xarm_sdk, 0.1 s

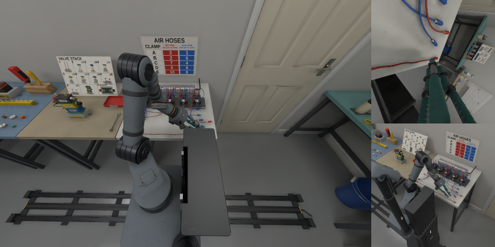R -133 -364 911, -70 0 -71, -36 -86 35, 22. Base. Head -89 52. Camera -61 93 1547, 1 -61 -79, -100 -1 0
arm.set_servo_cartesian([-132.7, -364.2, 910.6, 153.6, 37.4, -39.7])
arm.set_gripper_position(143)
base.move(0.0, 0.0, 0.0)
head.move(-89.4, 52.0)

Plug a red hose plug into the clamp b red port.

arm.set_servo_cartesian([-137.7, -359.2, 904.6, 153.5, 37.5, -39.7])
base.move(-0.2, 0.0, 0.0)
head.move(-89.3, 52.0)
